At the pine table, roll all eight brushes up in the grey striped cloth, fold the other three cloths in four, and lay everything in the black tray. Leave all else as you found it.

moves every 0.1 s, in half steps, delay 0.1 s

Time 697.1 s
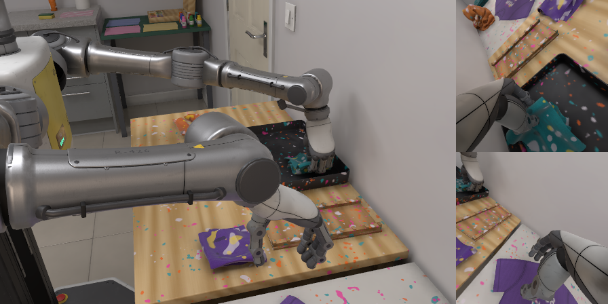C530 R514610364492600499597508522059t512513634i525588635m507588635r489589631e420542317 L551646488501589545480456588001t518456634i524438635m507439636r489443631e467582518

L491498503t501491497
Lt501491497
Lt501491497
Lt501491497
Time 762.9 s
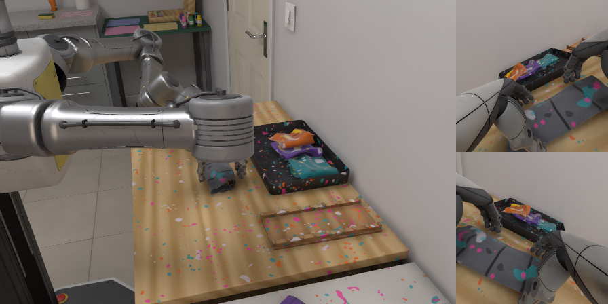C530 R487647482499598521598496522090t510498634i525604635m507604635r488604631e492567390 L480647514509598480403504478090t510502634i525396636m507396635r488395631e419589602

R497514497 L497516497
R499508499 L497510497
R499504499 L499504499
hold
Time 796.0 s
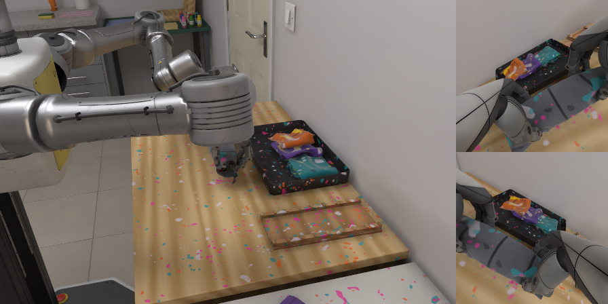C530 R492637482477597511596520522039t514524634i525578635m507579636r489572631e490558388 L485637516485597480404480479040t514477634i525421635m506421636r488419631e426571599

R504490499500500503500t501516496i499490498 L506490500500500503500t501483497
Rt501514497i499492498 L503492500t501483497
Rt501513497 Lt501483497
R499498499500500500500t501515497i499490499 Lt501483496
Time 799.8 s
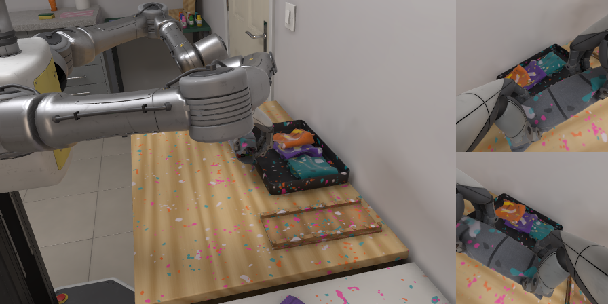C530 R506629483469595509594528521038t514525634i525578636m507579636r489572631e490556387 L499629517476595479406472479039t514477634i525422635m506421636r488420631e432564595

R530498502500500500500t502519496 L530498502500500500500t501482496
R530500502499500501500t502519496 L528500503t501482496e517498483
R524500502t502519496 L525500503t501482496
R520500500t502519495 L521500502t501482496
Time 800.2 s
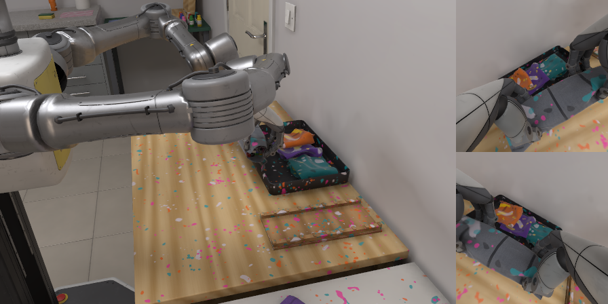C530 R513629484468594508593530521038t514525634i525578636m507579636r489572631e491557389 L505629518475595479407471479040t514477634i525422635m506421636r488420631e435564592

R514502500t502519495 L514500500500500500500t501482496
R510504502t502519495 L510504502t501482496
R506508500t502519496 L504508502t501482496
R503514500t502519496 L504514502t501482496r500503499
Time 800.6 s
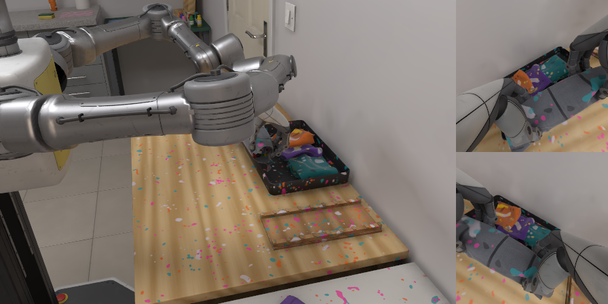C530 R516630485468594509593530521038t514525634i525578636m507579636r489572631e491559390 L509630519475594479407471479039t514477634i525422635m506421636r488420631e436564591

R503518500t502519496 L503516500t501482496
R504518499t502519496 L503518500t501482496
R504518499t502519495 L503518500t501482496r500502500
R504518499t502519495 L504518502t501482496
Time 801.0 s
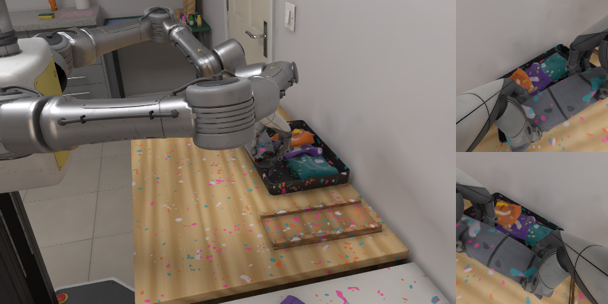C530 R517634485468594509593530521038t514525634i525578636m507579636r489572631e491561391 L510634519475595479407471479039t514477634i525422635m506421636r488420631e437567591

R506514500t502519495 L507516502t501482496
R510512502t502519496 L511512503t501482496
R516510502501500499500t502519496 L514508503t501482496
R518508502t502519496 L517508503500500497500t501482496
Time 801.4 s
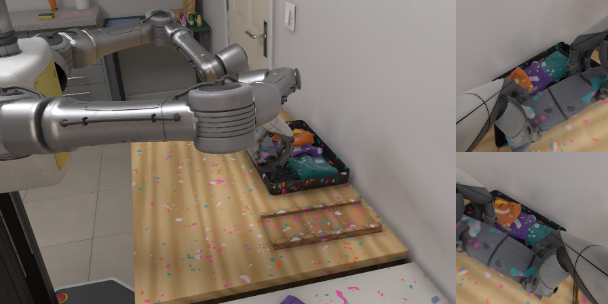C530 R520637485468594509593530521038t514525634i525578636m507579636r489572631e492563392 L512637520475594479407471479039t514477634i525422635m506421636r488420631e438569590

R518508502500500497500t502519495 L518508505502500496500t501482496
R517508503500500497500t502519495 L517508503t501482496r500503499
R513510502502500496500t502519495 L514510503t501482496
R511510500t502519496 L510512502500500497500t501482496
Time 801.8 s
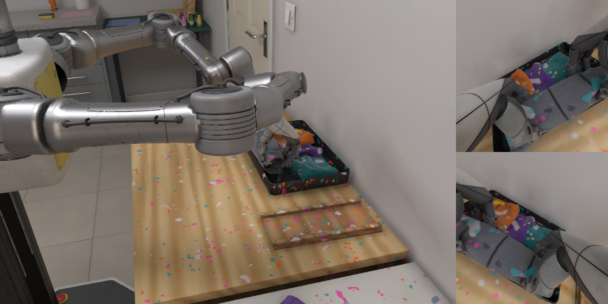C530 R524640486469595509594528521037t514525634i525578636m507579636r489572631e492565394 L516639521476595479406472479039t514477634i525422635m506421636r488420631e439571588

R508512500t502519496 L507512502502500496500t501482496r500502500
R507512502500500497500t502519496 L507512502502500496500t501482496
R506514500502500496500t502519495 L507514502502500496500t501482496
R506512500502500496500t502519495 L506512500t501482496
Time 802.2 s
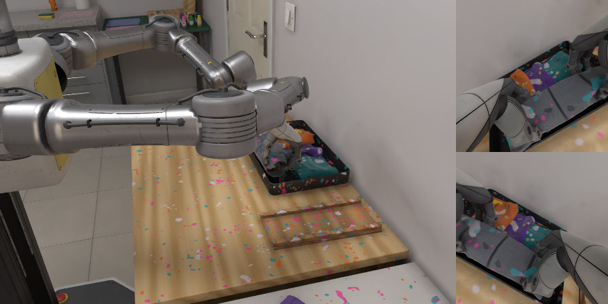C530 R526643487471595509594526521038t514525634i525578636m507579636r489572631e492567395 L518643521478596480406474479039t514477634i525422635m506421636r488420631e440573588

R504510499t502519495 L506510500500500497500t501482496
R501506499500500497500t502519496 L503506500500498497500t501482496
Rt502519496 Lt501482496
R499500499t502519496 L497500500t501482496
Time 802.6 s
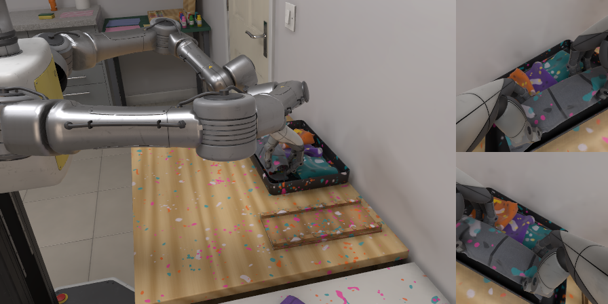C530 R527645487473596510595525521038t514525634i525578636m507579636r489572631e492568395 L520645521480596480406476478039t514477634i525422635m506421636r488420631e440575587

R499498499t502519496 Lt501482496
Rt502519495 Lt501482496
Rt502519495 Lt501482496
Rt502519495 Lt501482496
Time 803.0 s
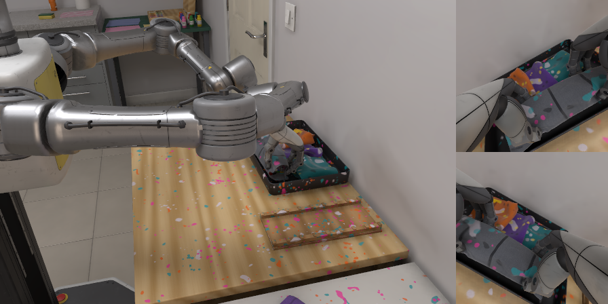C530 R527645487473596510595524521038t514525634i525578636m507579636r489572631e492569395 L519645521480596480406476478039t514477634i525422635m506421636r488420631e440576587

Rt502519496 Lt501482496
Rt502519496 L499496501t501482496
Rt502519496 Lt501482496
Rt502519495 Lt501482496
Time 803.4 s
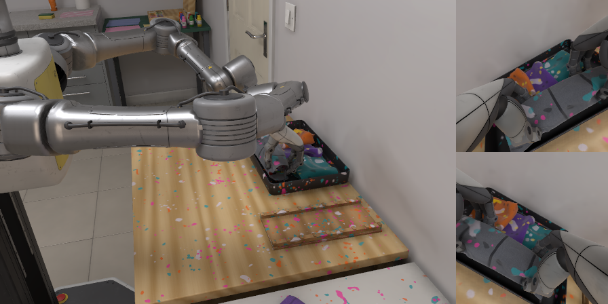C530 R527645487473596510595524521038t514525634i525578636m507579636r489572631e492569395 L519645521480596480406476478039t514477634i525422635m506421636r488420631e440576587

Rt502519495 L497498500t501482496
Rt502519495 Lt501482496
Rt502519496 Lt501482496
Rt502519496 Lt501482496
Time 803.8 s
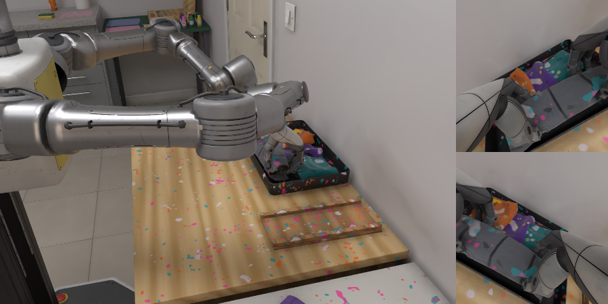C530 R527645487473596510595524521037t514525634i525578636m507579636r489572631e492569395 L519645521480596480406476478039t514477634i525422635m507421636r488420631e440576587

Rt502519496 Lt501482496
Rt502519495 Lt501482496
Rt502519495 Lt501482496
Rt502519495 Lt501482496
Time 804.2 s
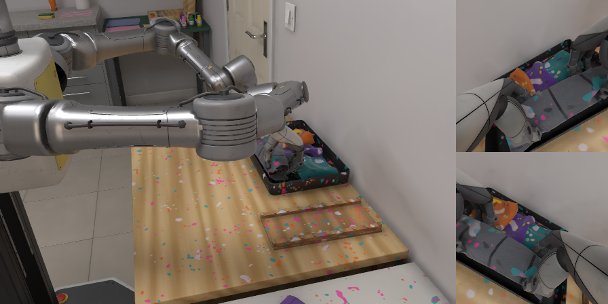C530 R527645487473596510595524521038t514525634i525578636m507579636r489572631e492569395 L519645521480596480406476478039t514477634i525422635m507421636r488420631e440576587

Rt502519496 Lt501482496
Rt502519496 Lt501482496
Rt502519496 Lt501482496
Rt502519495 Lt501482496
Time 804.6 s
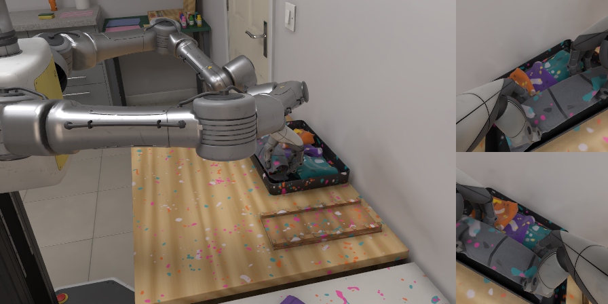C530 R527645487473596510595524521038t514525634i525578636m507579636r489572631e492569395 L519645521480596480406476478039t514477634i525422635m507421636r488420631e440576587

Rt502519495 Lt501482496
Rt502519495 Lt501482496
Rt502519496 Lt501482496
Rt502519496 Lt501482496
Rt502519496 Lt501482496
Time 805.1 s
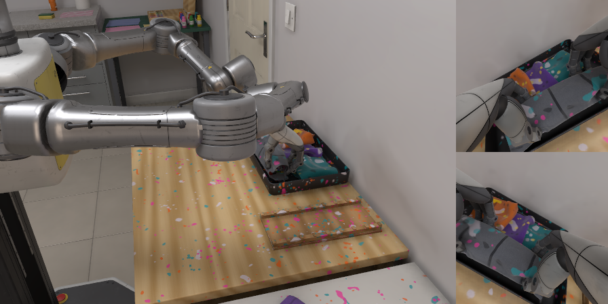C530 R527645487473596510595524521037t514525634i525578636m507579636r489572631e492569395 L519645521480596480406476478039t514477634i525422635m507421636r488420631e440576587

Rt502519496 Lt501482496
Rt502519495 Lt501482496
Rt502519495 Lt501482496
Rt502519495 Lt501482496
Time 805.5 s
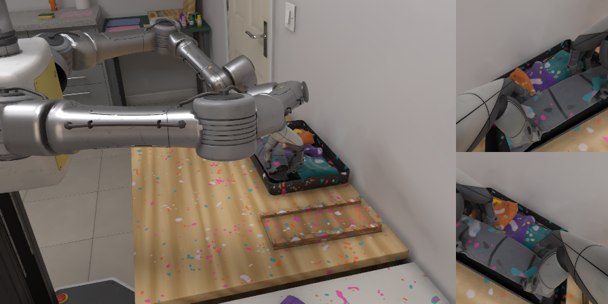C530 R527645487473596510595524521038t514525634i525578636m507579636r489572631e492569395 L519645521480596480406476478039t514477634i525422635m507421636r488420631e440576587

Rt502519496 Lt501482496
Rt502519496 Lt501482496
Rt502519496 Lt501482496
Rt502519495 Lt501482496
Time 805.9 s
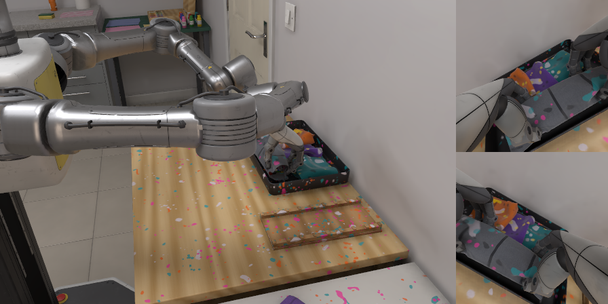C530 R527645487473596510595524521038t514525634i525578636m507579636r489572631e492569395 L519645521480596480406476478039t514477634i525422635m507421636r488420631e440576587

Rt502519495 Lt501482496
Rt502519495 Lt501482496
Rt502519496 Lt501482496
Rt502519496 Lt501482496
Rt502519496 Lt501482496
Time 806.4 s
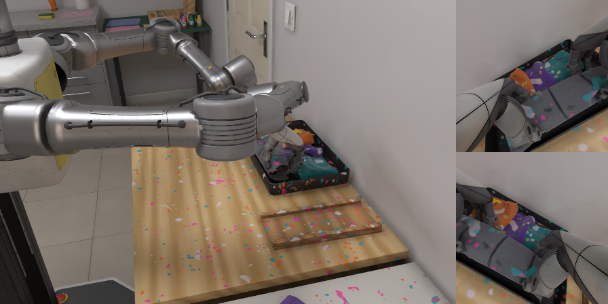C530 R527645487473596510595524521037t514525634i525578636m507579636r489572631e492569395 L519645521480596480406476478039t514477634i525422635m507421636r488420631e440576587

Rt502519495 Lt501482496
Rt502519495 Lt501482496
Rt502519495 Lt501482496
Rt502519496 Lt501482496
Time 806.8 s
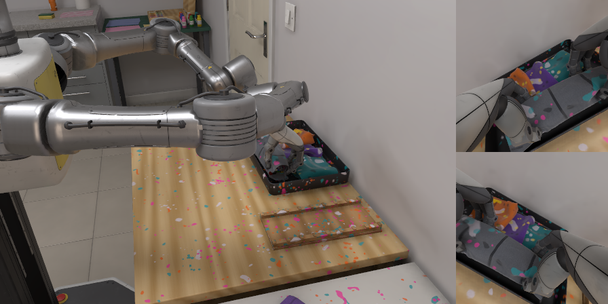C530 R527645487473596510595524521037t514525634i525578636m507579636r489572631e492569395 L519645521480596480406476478039t514477634i525422635m507421636r488420631e440576587

Rt502519496 Lt501482496
Rt502519496 Lt501482496
Rt502519496 Lt501482496
Rt502519495 Lt501482496
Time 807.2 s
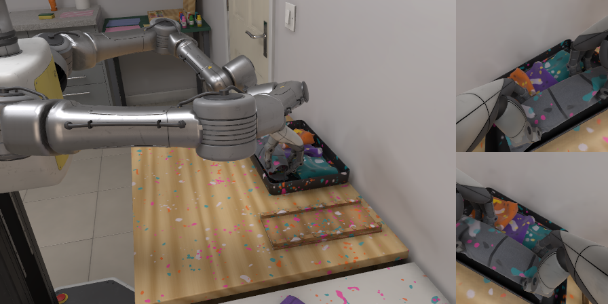C530 R527645487473596510595524521038t514525634i525578636m507579636r489572631e492569395 L519645521480596480406476478039t514477634i525422635m507421636r488420631e440576587

Rt502519495 Lt501482496
Rt502519495 Lt501482496
Rt502519496 Lt501482496
Rt502519496 Lt501482496
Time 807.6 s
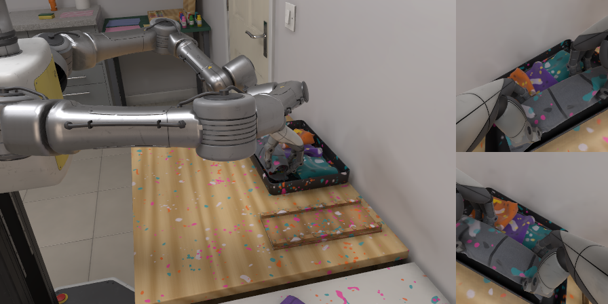C530 R527645487473596510595524521037t514525634i525578636m507579636r489572631e492569395 L519645521480596480406476478039t514477634i525422635m507421636r488420631e440576587

Rt502519496 Lt501482496
Rt502519495 Lt501482496
Rt502519495 Lt501482496
Rt502519495 Lt501482496
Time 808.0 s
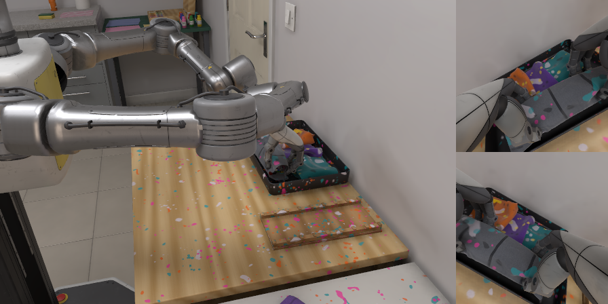C530 R527645487473596510595524521037t514525634i525578636m507579636r489572631e492569395 L519645521480596480406476478039t514477634i525422635m507421636r488420631e440576587

Rt502519496 Lt501482496
R499500499501500499500t502519496 L497500500500500497500t501482496
R499502499502500496500t502519496 L499502501t501482496
R499504499t502519495 L500504500502502496500t501482496
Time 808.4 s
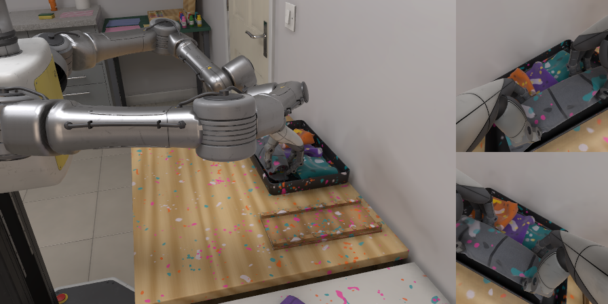C530 R527646487474596510595524521038t514525634i525578636m507579636r489572631e492569395 L519646522481596480405477478039t514477634i525422635m507421636r488420631e440576588

R500504497502498496500t502519495 L499504499502502493500t501482496e501502499
R500506497500498494500t502519495 L499504499t501482496
R497504497500500494500t502519496 L499504499500500494500t501482496
R499504499502500496500t502519496 L499504499500500494500t501482496r500503499
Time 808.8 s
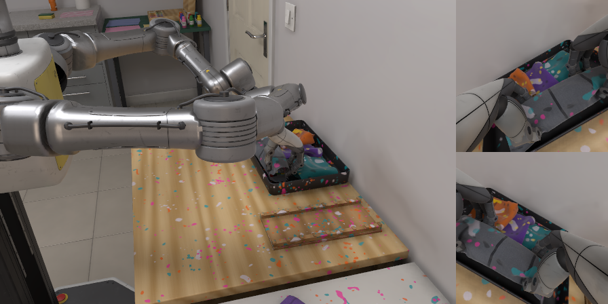C530 R528647487477597511595520522037t514525634i525578636m507579636r489572631e492569395 L520647522484597481404480479039t514477634i525422635m507421636r488420631e439576588

R499504499502500496500t502519496 L497504500502500496500t501482496
R499502499502500496500t502519495 L499502499t501482496
Rt502519495 L499500499500500497500t501482496r500502500
Rt502519495 Lt501482496
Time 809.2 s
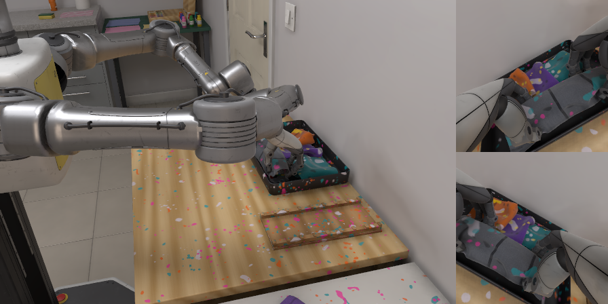C530 R528648487480597512596518522037t514525634i525578636m507579636r489572631e492569394 L520648522486597481404482478039t514477634i525422635m506421636r488420631e439578588

Rt502519496 Lt501482496
Rt502519496 Lt501482496
Rt502519496 Lt501482496
Rt502519496 Lt501482496
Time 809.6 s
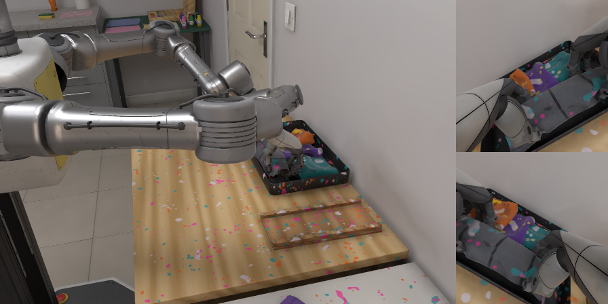C530 R528648487480597512596518522038t514525634i525578636m507579636r489572631e492569394 L520648522487597481404483478039t514477634i525422635m506421636r488420631e439578589

Rt502519495 Lt501482496
Rt502518496i499488498 Lt501482496
Rt501514497i499491498m499495498r500501500 Lt501487498i499507499m500505499
Rt500505499i500496499m499498499r500505500 Lt500495499i500502500m500501499r501500500
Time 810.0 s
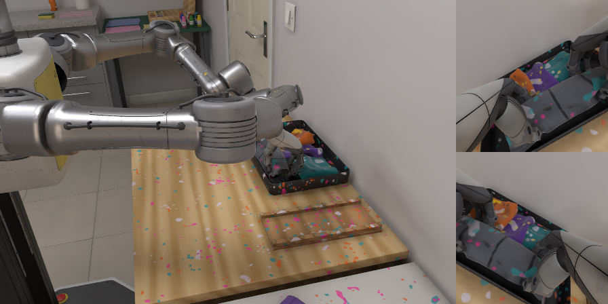C530 R528648487480597512596518522038t514525634i525578636m507579636r489572631e492569394 L520648522487597481404483478039t514477634i525422635m506421636r488420631e439578589

Rt499497500i500502500m500502500r500509500 L499500499500502500500t500502500i500497500m500498499r500498500
Rt500498500i500500499m500499500r500506500 Li500498500r500499500
R499496499t499495500i500504500m500503500r500507500 Lt499504500i500496500m500496500r500497500
Rt500498500i500501500m500501500r500502500 Lt500502500i500498500m500497500r500498500
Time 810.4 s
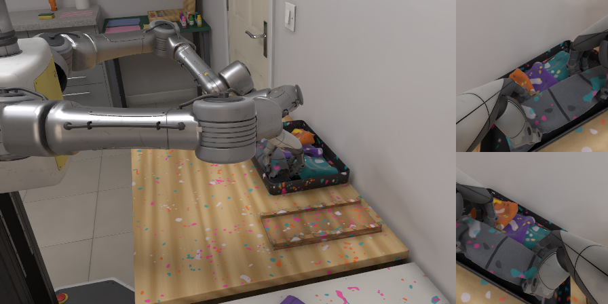C530 R528648487480597512596518522041t514522634i525579635m507579636r489579632e492569394 L520648522486597481404482479044t514480634i525419635m507419635r489419631e439578589

R499496499499500499500t499496500i500504500m500504500r500504500 Lt499504500i500497500m500497500r500497500
Rt500499500i500501500m500501500r500501500
Rt499496500i500504500m500504500r500504500 Lt499505500i500497500m500497500r500497500
R497496500t500499500i500501500m500501500r500501500 L499496499501500501500t500501500i500498500m500498500r500498500
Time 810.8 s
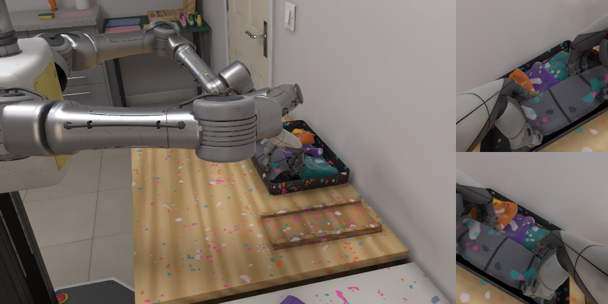C530 R528648487480597511596517522048t513519634i525583635m507583636r489583632e492569394 L520648522487597481404483479051t513483634i525416635m507416635r489416631e439578589

R497492500t499497500i500504500m500504500r500504500 L499492499t500501500i500497500m500497500r500497500
R499490499t500499500i500501500m500501500r500501500 L499488499
R499488499500500503500t499497500i500503500m500504500r500504500 L499488499t500501500i500498500m500498500r500498500
R497488500t500499500i500501500m500501500r500501500 L499488499499500501500
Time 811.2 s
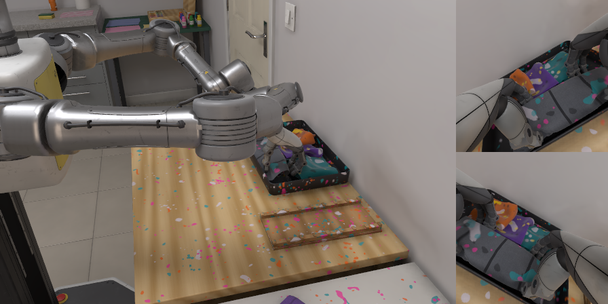C530 R528646487479597511596518522054t513516634i525586635m507586636r489586632e492568394 L520647522486597481404482479056t513485634i525413635m507413635r489413631e439577588

R497488500t500497500i500503500m500503500r500503500 L499488499t500502500i500498500m500498500r500498500
R499488499t500499500i500501500m500501500r500501500 L500486500
R499486499t499497500i500503500m500503500r500503500 L499486499501500501500t500503500i500497500m500498500r500497500
R499488499499500501500 L497488500i500498500m500498500r500498500
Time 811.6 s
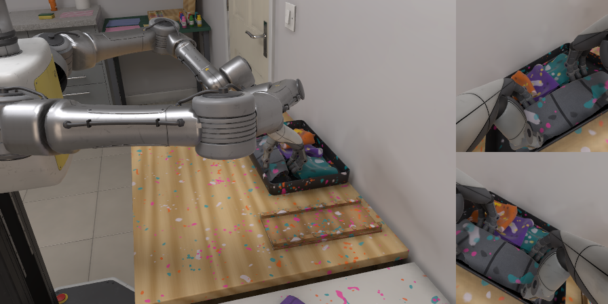C530 R528644487479597511596519522058t513514634i525588635m507588636r489588632e492567394 L520644522485597481404481479059t512487634i525411635m507411635r489411631e439576588

R499492499
R497496500
L499498499
hold
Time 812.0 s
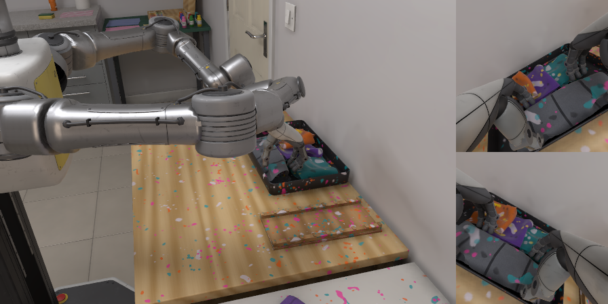C530 R528643487478597510596519522062t512512634i525590635m507590636r489590632e492567394 L520644522485597481404481479062t512488634i525410635m507410635r489409631e439575588

hold
hold
hold
R497494497t500498500i500502500m500502500r500502500 L499492499t500502500i500498500m500498500r500498500
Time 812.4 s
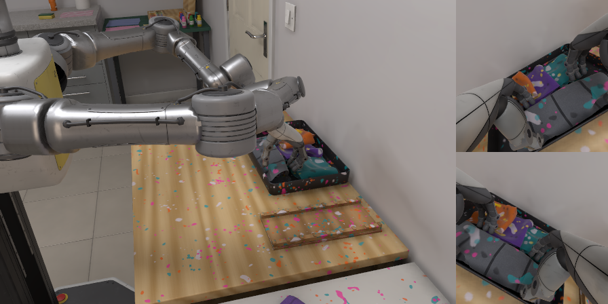C530 R528643487478597510596519522062t512512634i525590635m507590636r489590632e492567394 L520643522485597481404481479062t512488634i525410635m507410635r489409631e439575588

R497488497m500501500 L497486500t500501500i500499500m500499500r500499500
R497478497501500499500t499496500i500504500m500504500r500504500 L496478498499498499500t499504500i500496500m500496500r500496500
R496472498t500498500i500501500m500502500r500502500 L496472498t500501500i500499500m500499500r500499500
R496470498t499496500i500504500m500504500r500504500 L494468500t499504500i500496500m500496500r500496500
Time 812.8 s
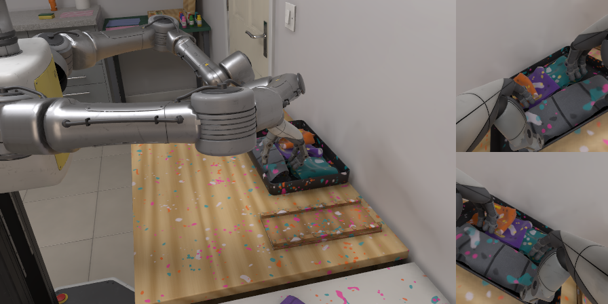C530 R528640487479597511596519522067t512509634i525593635m507593636r489593632e492565394 L520641521485597480404481478067t512491634i525407635m507407635r488407631e439574589

R494468497501500501500t500498500i500502500m500502500r500502500 L494468500t500501500i500499500m500499500r500499500
R492466491t499496500i500504500m500504500r500504500 L491468503t499504500i500496500m500496500r500496500
R490464484i500502500m500502500r500502500 L487466504t500501500i500499500m500499500r500499500
R485462476t499497500i500503500m500503500r500503500 L481462509t499504500i500496500m500496500r500496500
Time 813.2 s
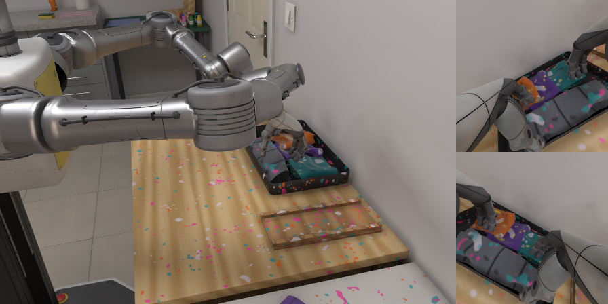C530 R527634486478597511596519522074t511506634i525596635m507596636r489597632e492562392 L519634522485597480404481478073t511494634i525404635m507404635r488404631e438570590

R481458468499500499500m500502500r500502500 L477460514t500502500i500499500m500499500r500499500
R478458460t500497500i500503500m500503500r500503500 L473460518501500501500t499504500i500496500m500496500r500496500e481470515
R477458456i500503500m500503500r500503500 L470464521t500502500i500499500m500498500r500499500e480468514
R478466454499500501500t500497500e485476461 L473468521503500500500t500503500i500497500m500497500r500497500e478476515
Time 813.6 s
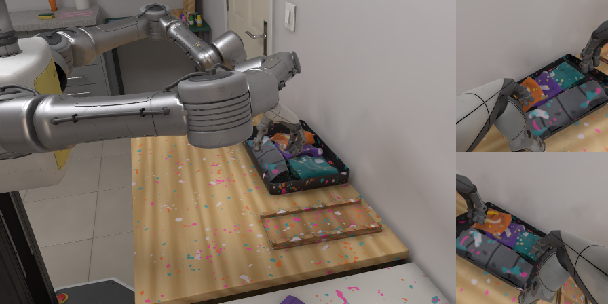C530 R523624478479597511596518522081t511502634i525600635m507600636r489600632e489555382 L513625526485597481404481478080t511497634i525401635m507401635r488400632e432563594

R480472453i500502500 L475474521
R483474450497498500500 L477476522501502501500i500498500m500498500r500498500
R483482444 L475484524t500501500
R484482437497500500500 L475484524501500501500
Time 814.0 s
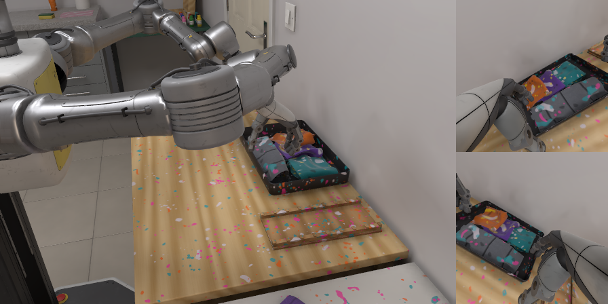C530 R520620469479597510596518522084t510501634i525601635m507601636r489601632e486551375 L509621530485597482404481478083t511499634i525399635m507399635r488399632e428560597

R485484429497500500500m500501500r500501500 L475484526503500500500t500501500i500499500r500499500
R485484423496500498500 L475484529
R485484418 L474486531503500500500
R484484413497498500500 L474486533
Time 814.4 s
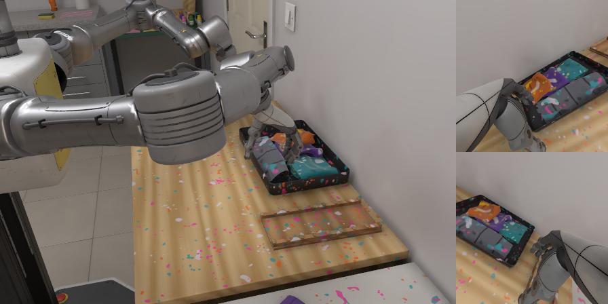C530 R517617453480598508596518521085t510500634i525601635m507601636r489602632e480549362 L504618536485597483404481478085t510500634i525398636m507399635r488398632e422558601

R485486409496498498500t500499500i500501500 L474486533503500500500m500499500
R485488406 L472488535503500500500
R487486405496500498500e442488436 L472490535
R488486406496500498500e439488439 L475490535503502500500
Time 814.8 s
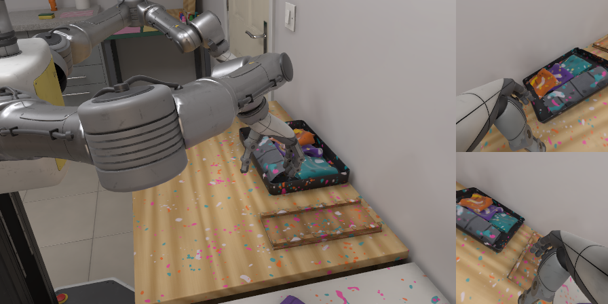C530 R514614434482598506596517522086t510500634i525602635m507602636r489602632e469547346 L498616543485598485404482478086t510500634i525398636m507398635r488398632e414556605

R486488408496500498500m500501500r500501500e438492443 L475490535t500501500i500499500r500499500
R488490409496500498500e436494448 L477490533503500500500
R488490412 L478490532
R490490418497498497500 L478490529503500500500
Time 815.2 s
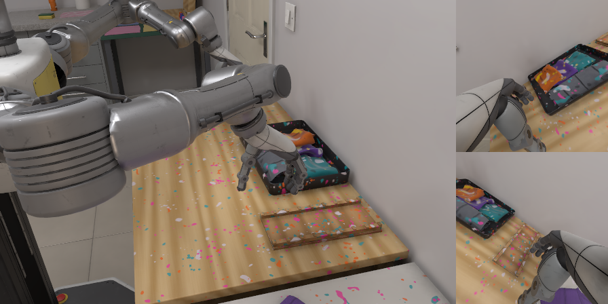C530 R512612414483599504596516522087t510499634i525602635m507602636r489603632e455545333 L494614551485598487404483478087t510501634i525397636m507398635r488397632e406554608

R490492423i500501500m500501500r500501500 L480492528m500499500r500499500
R492494431496500498500 L482494525501500501500
R494494439 L485494522501500501500
R494494450499500499500 L487494521
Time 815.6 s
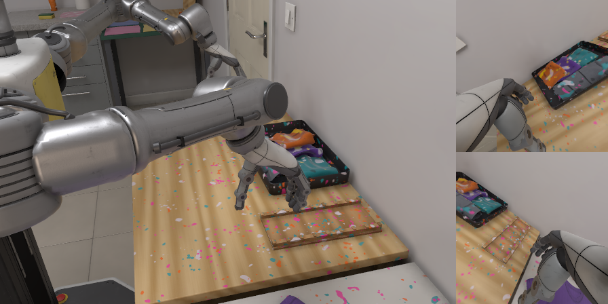C530 R511611399485599502596515522088t510499634i525603636m507603636r489604632e442544325 L490613556485598488404482478087t510501634i525397636m507397635r488396632e400552610

R494494459499500499500t500499500 L488496517t500501500i500499500
R494494470 L491496511501500499500
R496496482 L494498506
L496498501
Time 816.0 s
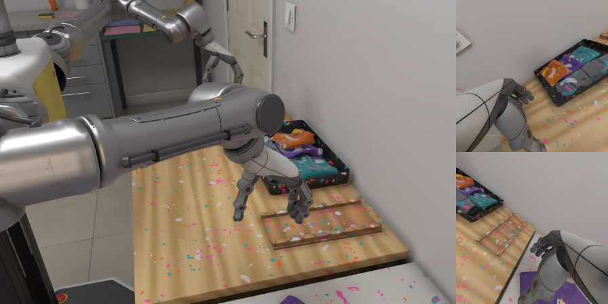C530 R510610390486599501597514522089t510499634i525603636m507603636r489604632e435544321 L488612559485598489404483478089t510502634i525397636m507397635r488396632e397551611

R499500499
L499498501
hold
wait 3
R497498503
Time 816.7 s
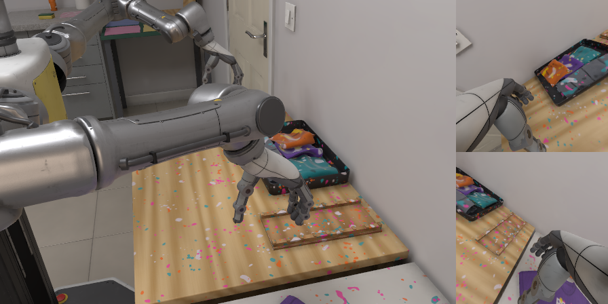C530 R511610390485599501597514522089t510498634i525603636m507603636r489604632e434544321 L488612559485598489404483478089t510502634i525396636m507397635r488396632e396551611

hold
hold
hold
hold
